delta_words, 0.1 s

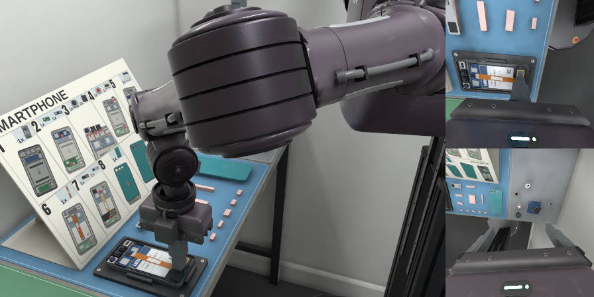R 39 169 1014, 0 100 0, 17 0 99, 110. L -79 509 517, 0 100 0, 93 0 -36, 0. Base. Camera 548, 0 48 88, 100 1 0

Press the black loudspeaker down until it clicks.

R right 0 tipaway 0 L down 4 tipaway 0 open 1 B500500500
